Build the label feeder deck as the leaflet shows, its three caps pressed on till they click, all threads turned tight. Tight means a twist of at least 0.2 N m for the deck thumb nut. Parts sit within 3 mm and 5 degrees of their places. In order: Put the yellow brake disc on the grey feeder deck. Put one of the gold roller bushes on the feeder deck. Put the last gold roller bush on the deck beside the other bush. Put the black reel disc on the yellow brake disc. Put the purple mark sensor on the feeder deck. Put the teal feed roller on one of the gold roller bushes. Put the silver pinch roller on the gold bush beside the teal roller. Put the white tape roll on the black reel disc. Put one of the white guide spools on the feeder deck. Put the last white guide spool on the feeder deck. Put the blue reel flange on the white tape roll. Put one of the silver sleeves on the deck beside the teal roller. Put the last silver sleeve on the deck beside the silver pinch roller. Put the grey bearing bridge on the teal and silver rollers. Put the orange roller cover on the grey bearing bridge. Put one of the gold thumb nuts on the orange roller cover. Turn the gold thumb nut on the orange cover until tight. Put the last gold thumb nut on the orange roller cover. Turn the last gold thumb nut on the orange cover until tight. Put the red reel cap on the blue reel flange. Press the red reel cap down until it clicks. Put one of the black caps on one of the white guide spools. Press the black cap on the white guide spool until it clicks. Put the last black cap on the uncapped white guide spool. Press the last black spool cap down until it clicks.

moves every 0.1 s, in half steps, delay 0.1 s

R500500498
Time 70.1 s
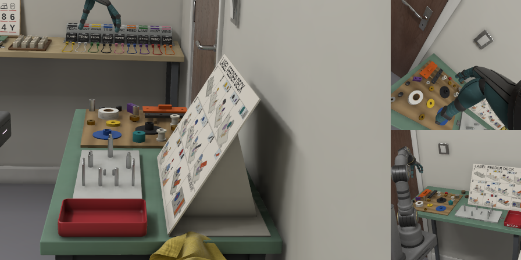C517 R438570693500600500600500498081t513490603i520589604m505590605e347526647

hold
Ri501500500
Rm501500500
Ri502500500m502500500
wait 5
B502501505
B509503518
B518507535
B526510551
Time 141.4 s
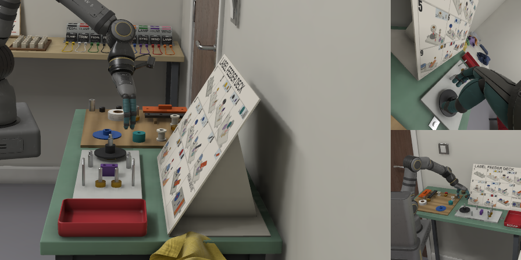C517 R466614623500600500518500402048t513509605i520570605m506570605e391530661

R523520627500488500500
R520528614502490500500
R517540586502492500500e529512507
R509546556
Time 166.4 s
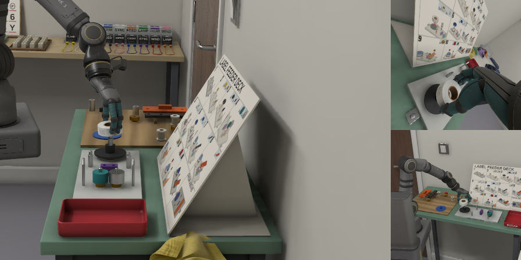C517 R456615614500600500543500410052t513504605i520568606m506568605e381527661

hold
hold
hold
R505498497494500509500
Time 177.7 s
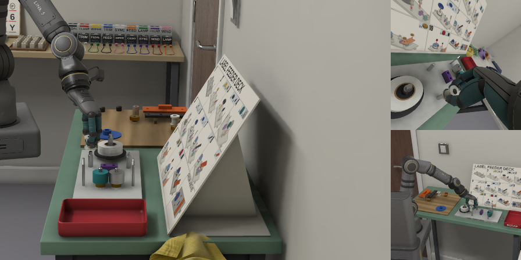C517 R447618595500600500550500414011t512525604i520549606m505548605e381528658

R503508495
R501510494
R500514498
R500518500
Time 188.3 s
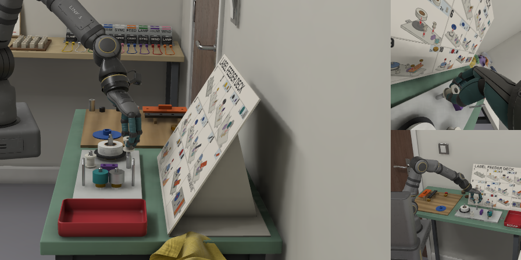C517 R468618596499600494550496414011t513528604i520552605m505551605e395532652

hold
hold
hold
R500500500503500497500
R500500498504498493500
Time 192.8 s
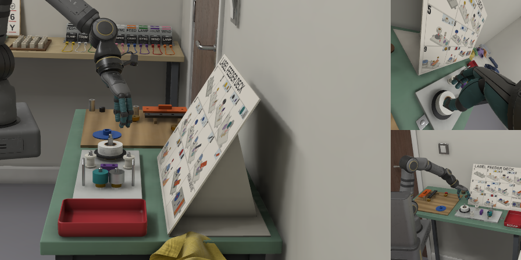C517 R461613620501600500539500408037t513515605i520565605m505564605e382527661

R458520634501522502500
R459524630502522500500
R462530616500520500500
R468542599500516500500
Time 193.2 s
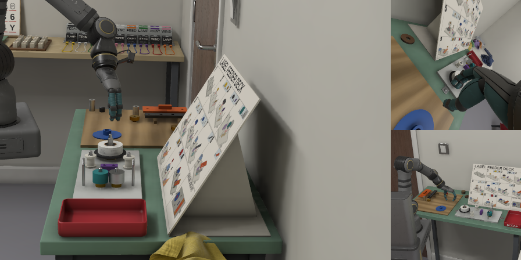C517 R454616643500600500526500404037t513515605i520565605m505564605e378527666

R479550571500512500500
R488554542
R495546519
R499528506
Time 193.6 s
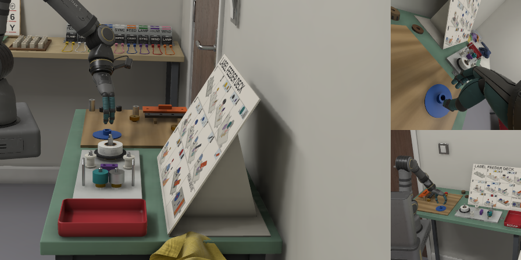C517 R449624657501600500518500402037t513515605i520565605m505564605e383527667

hold
hold
hold
hold
hold
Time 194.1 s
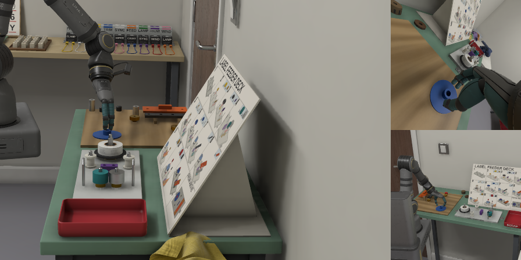C517 R449627658501600500518500402037t513515605i520565605m505564605e385528667

R502500499
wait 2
R500508498t500506500i500496500m500495500
R500516498
R500520498i500496500
R500520498t500505500i500496500m500495500
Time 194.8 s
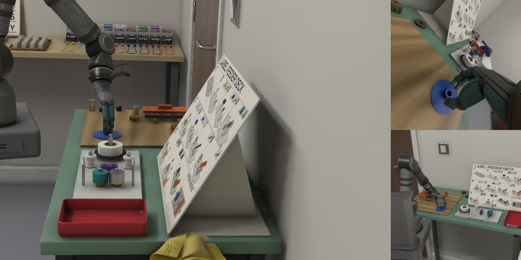C517 R449629657501600500518500402029t513519605i520561605m505560605e386528667

R500516500t500505500i500496500m500495500
R502512500i500496500m500495500
R502506500t500504500i500496500m500495500
Rt500505500i500496500m500495500
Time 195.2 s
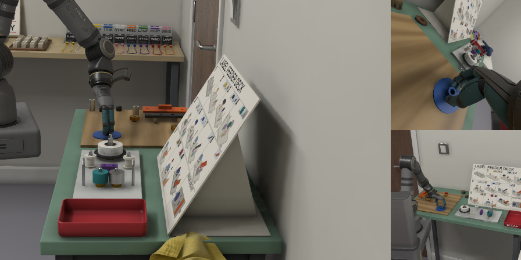C517 R449632657501600500518500402019t513524605i520557605m505555605e388529666

Rt500501500i500496500m500499500
Ri500496501m500501500
Rt500505499i499500500m500498499
Rt501510497i499499499m500495498
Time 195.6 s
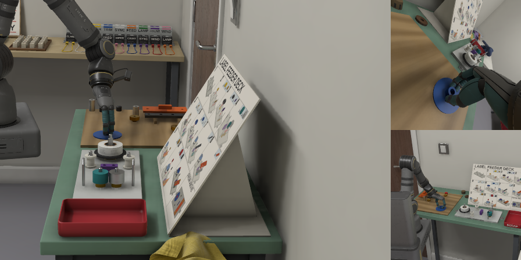C517 R449632657501600500518500402017t513524605i521554606m506554605e389529666

Rt501511497
R500496498t501509498i499497499
R502478492i499496499
R503458480
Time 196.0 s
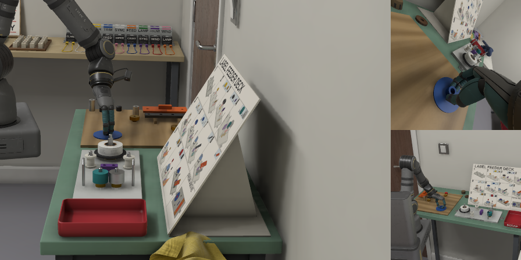C517 R449631657501600500518500402015t513526605i520555605m506553605e389529666

R509442455
R514438425
R518442399500500502500t500509497
R520448381m499495498
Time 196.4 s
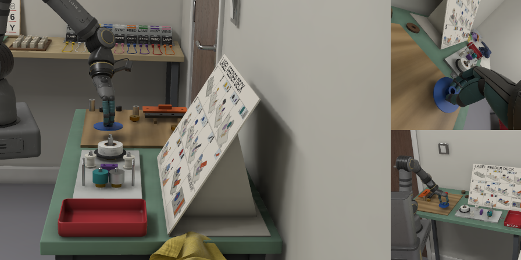C517 R450622649501600500518500402015t513526605i520555605m506553605e382527666

R522454374
R522458372
R519466377t500509497i500495498
R518476387t500510497m500494498
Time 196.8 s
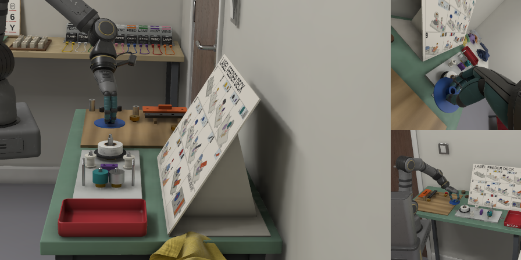C517 R454615628500600501518501402015t513527604i520555605m505553605e380527664

R515496411
R511514437i499495499
R506518466i499496499m500495498
hold
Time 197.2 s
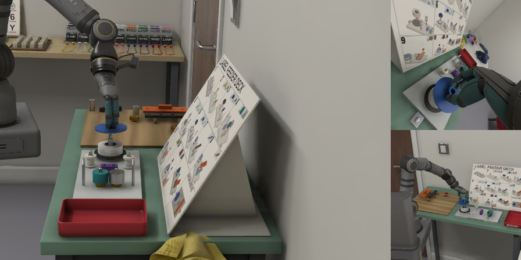C517 R456613615500600500518500402014t512527604i520554605m505552605e384528661

hold
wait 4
R501500502
hold
hold
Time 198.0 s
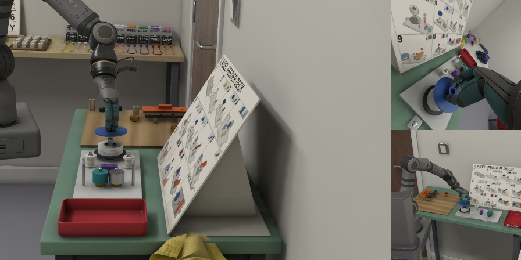C517 R456615613500600500518500402014t512527604i520554605m505553605e385528660

hold
R500502500
R500504500
R500508500
R500512500
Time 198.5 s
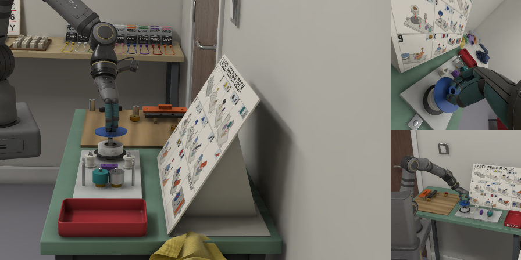C517 R456615613500600500518500402014t512527604i520554605m505553605e385528660

R500518500
R502524500
R502532500
R502536500e516506485
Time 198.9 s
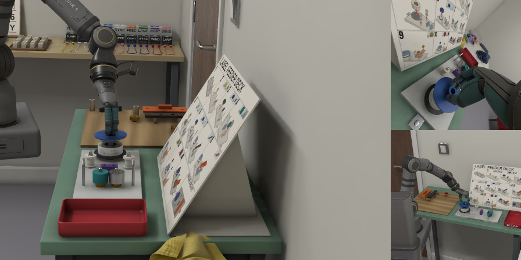C517 R456618613500600500518500402014t512527604i520554605m505553605e386528660

R500528500
hold
hold
hold
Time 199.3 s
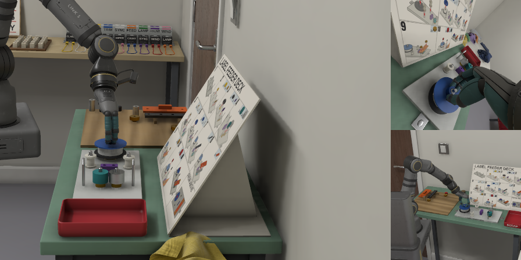C517 R456623613500600500518500402014t512527604i520554605m505552605e388529658

R502500500t501507498i499497499m500496498
Rt500502500i500499500m500499500
Rt500499500i500501500m500501500
Rt500499500i500501500m500501500
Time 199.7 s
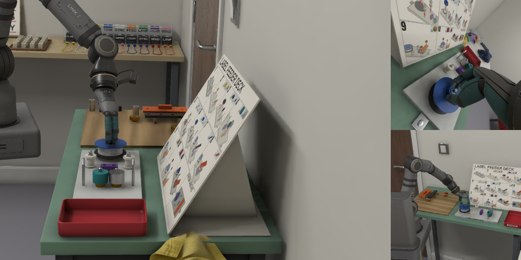C517 R456623613500600500518500402016t512526605i520555605m505553605e389529658

Rt500498500i500502500m500502500
Rt500498500i500503500m500503500
Rt500494500i500506500m500507500
Rt500493500i500506500m500507500
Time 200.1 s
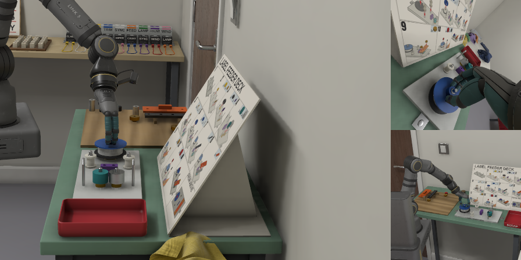C517 R456623613500600500518500402020t512524605i520557605m505555605e389529658

Ri500503500
hold
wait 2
R500496500
R500476500
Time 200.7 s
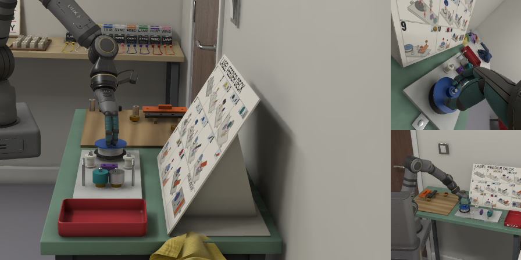C517 R456623613500600500518500402032t512517605i520562605m505562605e389529658

R501454504
R504440526500496500500
R506442553500492500500
R510460589500488500500
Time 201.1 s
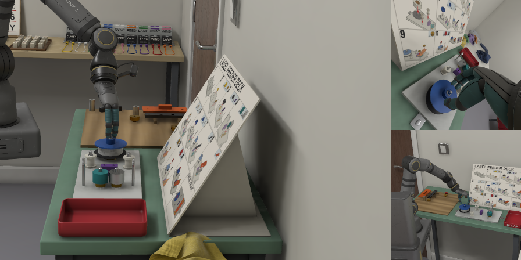C517 R456617614500600500519500402032t512517605i520562605m505562605e385528659

R512480614500484500500
R512498630502482500500
R513506637502480500500
R514512639502480500500
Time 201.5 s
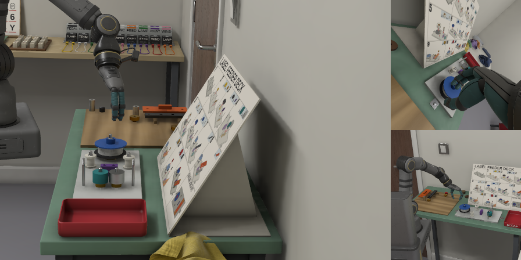C517 R458612631500600500527500404032t512517605i520562605m505562605e380527664

R514512639500480500500
R514512639500482500500
R514512641500482500500
R514512641502480500500
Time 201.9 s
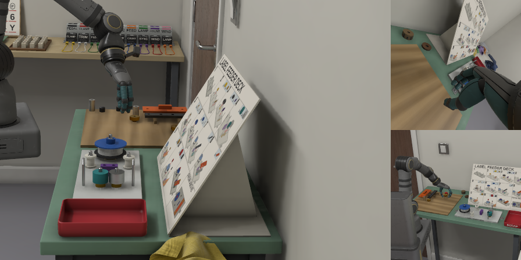C517 R460614651500600500536500407032t512517605i520562605m505562605e381527666

R514512641502480500500
R514512639502480500500
R515514637500482500500
R513518628500482500500
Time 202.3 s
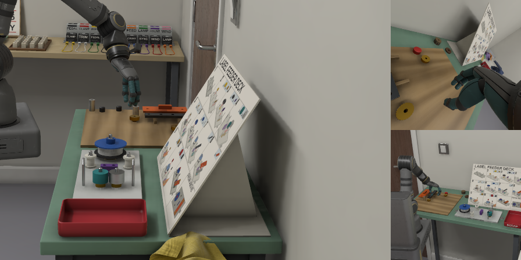C517 R462616678500600500548500412032t512517605i520562605m505562605e387528669

R512522616500484500500
R509528591502486500500
R508532563502490500500e546522515
R504524534
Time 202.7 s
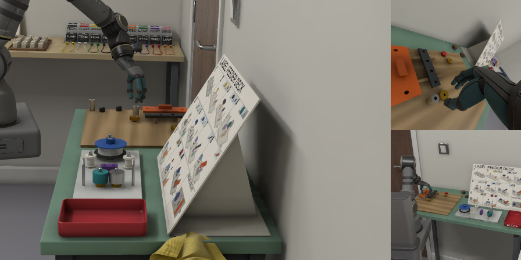C517 R464619698500600499556500417032t512517605i520562605m505562605e397532673

R503512515
hold
hold
R500500498
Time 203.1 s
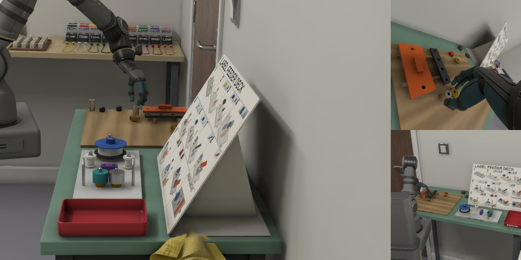C517 R464623703500600500558500418032t512517605i520562605m505562605e401534674

hold
hold
hold
R501500496
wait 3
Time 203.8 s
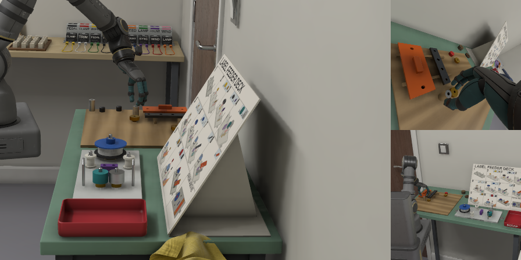C517 R464623703500600500558500418032t512517605i520562605m505562605e401534674

hold
R500510498t500506500i500496501m500495500
R500522498
R500530498t500506500i500495500m500495500
R500530500t500505500i500493500m500495500
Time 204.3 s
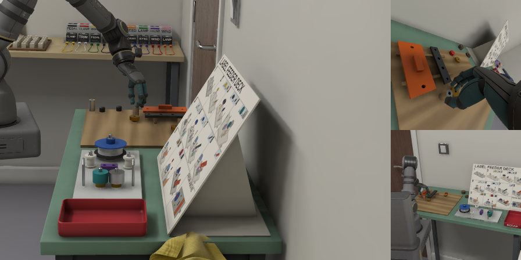C517 R464624702500600500558500418026t512521605i520559606m505559605e402535674

R500522500t500504500i500493500m500495500
R500516500t500504500i500494500m500495500
Rt500505500i500493500m500495500
R500504498t500501500i500497500m500495500
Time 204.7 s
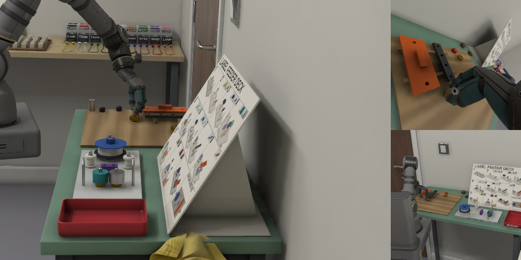C517 R464629703500600500558500418014t512526605i520552606m505552605e404536675

Rt500502499i499498499m500499499
Rt501506498i499497499m500498499
Rt501512496i499496498m500498498
Rt501512496i499494498m500496498
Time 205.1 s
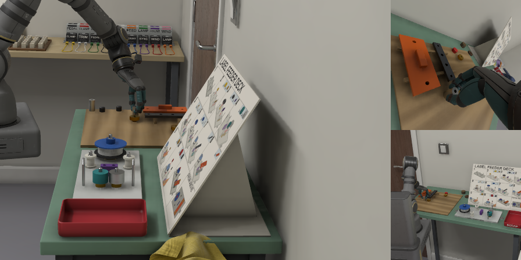C517 R464629702500600500558500418011t512527604i520550606m505551605e404536675

hold
R502496500m500495498
R502478500t501510497
R501454496
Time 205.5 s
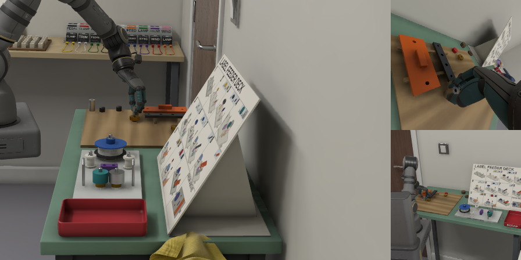C517 R464629703500600500558500418010t512528604i520550606m505551605e404536675

R498436473500502500500
R493434443
R489446409500504500500
R486462386500506500500
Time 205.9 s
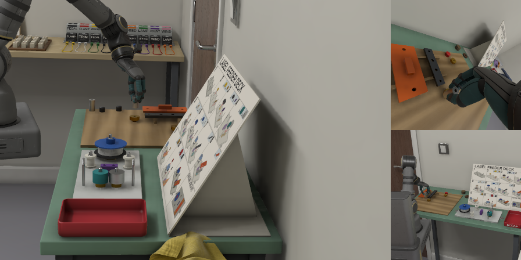C517 R463619697500600500557500418010t512528604i520550606m505551605e398532673

R485476371500508500500
R483484362500508500500
R484488360500508502500
R482488360498508501500
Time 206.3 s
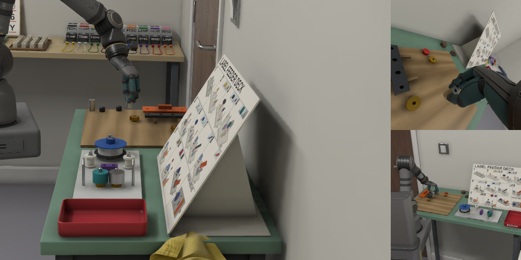C517 R461615679500600501554500416010t512528604i520550606m505551605e385528669

R484488360498508501500
R484488360498508500500
R484490359500508500500
R484488359500508500500
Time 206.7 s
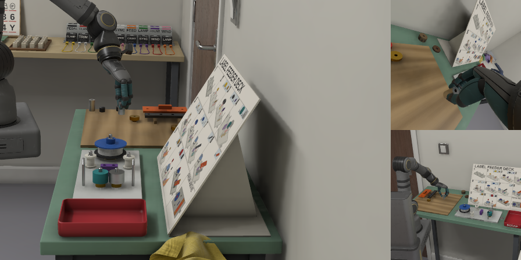C517 R458613655500600500550500414010t512528604i520550606m505551605e376526667

R482488360500508500500
R482488360498508500500
R484488360498508500500
R484488360498508500500
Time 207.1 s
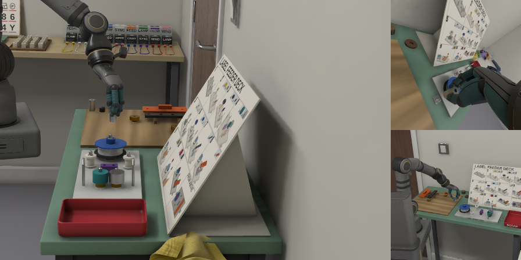C517 R455611629500600501546501411010t512528604i520550606m505551605e373526666

R484488360500508500500
R484488360500508500500
R484488359498508500500
R484488359498508500500
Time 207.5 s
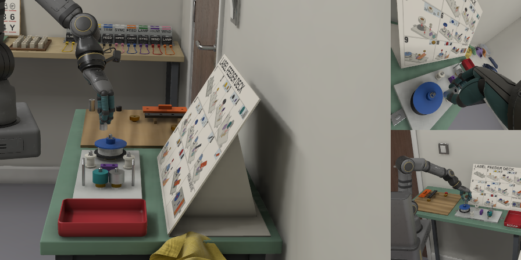C517 R453609608500600501542501409010t512528604i520550606m505551605e377526662

R482488360498508500500
R483490362498508500500
R483496371498508500500
R487504382498506500500e533522440
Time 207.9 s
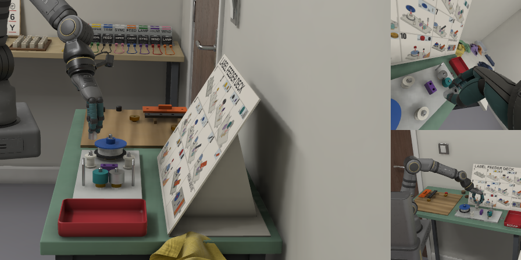C517 R450607582500600501538501407010t512528604i520550606m505551605e384528655

R489516409500506500500
R492526438
R497522469
R501512488498500500500
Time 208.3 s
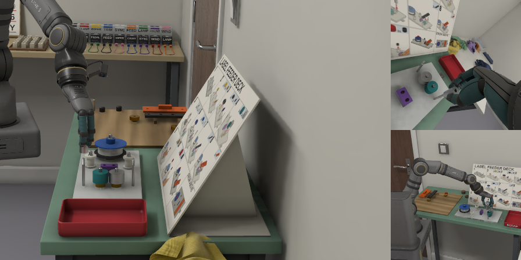C517 R448610567500600501535501406010t512528604i520550606m505551605e389532646

R501504496
hold
hold
hold
hold
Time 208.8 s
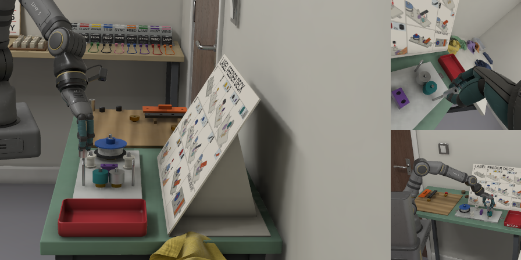C517 R448611566500600500535500406010t512528604i520550606m505551605e390533645

R501498504
hold
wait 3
R502502500
R504504501
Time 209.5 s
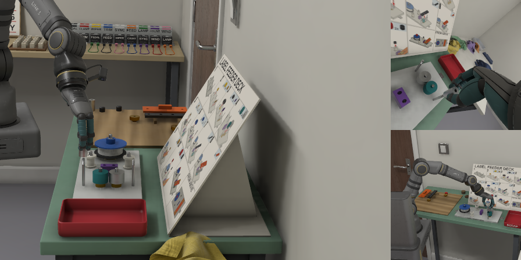C517 R448611566500600500535500406010t512528604i520550606m505551605e390532645

R504508501
R502510500
R502516500
R501522502
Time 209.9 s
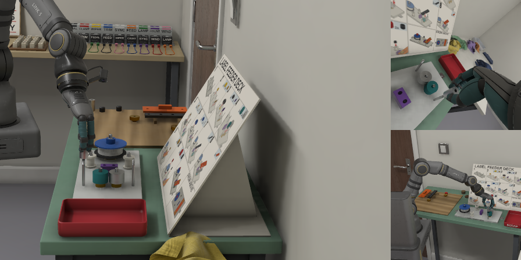C517 R448612566500600500535500406010t512528604i520550606m505551605e390533645

R501534502
R500546502
R500552500
R500554500
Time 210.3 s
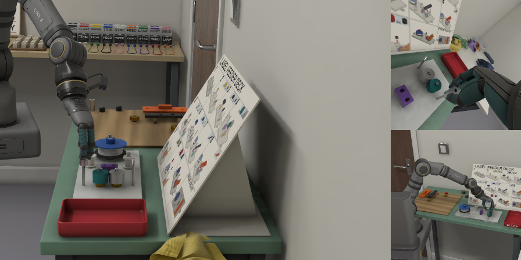C517 R448616567500600500535500406010t512528604i520550606m505551605e392534644

R501552502
R501544502
R501530502
hold
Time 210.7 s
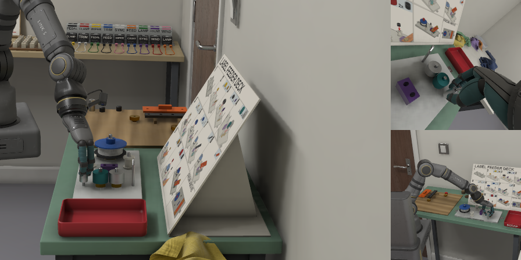C517 R448626567500600500535500406010t512528604i520550606m505551605e396536642

R500504500
hold
hold
hold
